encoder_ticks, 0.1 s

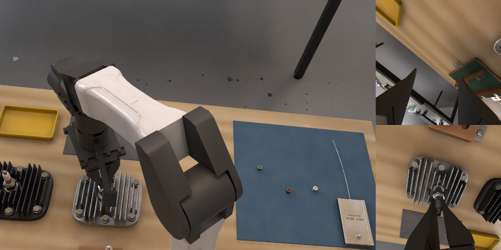R joints 43 9 105 66 90 12, 247 -113 75, -1 0 -100, -51 86 1, 11. L joints -17 -17 123 48 72 15, 328 316 120, 49 -17 -85, -36 85 -38, 75. Camera -124 -212 832, 57 -5 -82, 9 -99 12
2535,2147,3248,2799,3068,2189,11,1853,1858,3443,2592,2867,2216,75

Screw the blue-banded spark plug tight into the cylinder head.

2497,2130,3269,2796,3066,2444,8,1853,1858,3443,2592,2867,2216,75
